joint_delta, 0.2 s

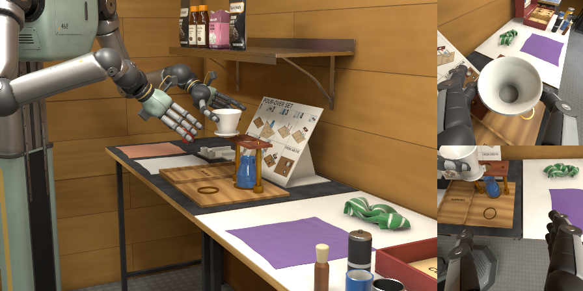R joints 21 36 -24 112 -65 -30 150, 550 -98 1055, 44 55 -71, 79 -62 1, 126, tips 0 -75 145, 23 74 147, 0 74 147, -23 74 147. L joints -1 29 -16 119 -20 -48 127, 589 164 1054, 80 -25 -55, -32 -95 -3, 80, tips 0 49 145, 23 -80 145, 0 -49 147, -23 -78 145. Torso joints 913. Base. Camera 1241 -1574 1333, -36 91 -20, 93 36 -1

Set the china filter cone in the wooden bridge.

R499500500501500500500500i500500500m500500500r500500500 L541495519447455527518485t500483499i500500500m500524498r500500500 B500500500
